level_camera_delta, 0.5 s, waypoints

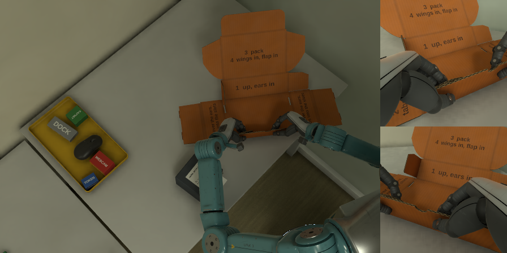R 285 1364 583, -61 79 -8, -12 0 99, 0, tips 15 40 124, 21 53 125, 4 55 125. L 173 1376 572, 62 79 2, 5 -2 -100, 6, tips 16 -38 123, 21 -60 123, 4 -58 125. Base. Camera 2180, -1 92 40, 100 1 0

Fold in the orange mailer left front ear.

R470500478500496500500t502513496i500492496m500495498 L472500474500496500494t499493498i500501500m501508496 B500500500
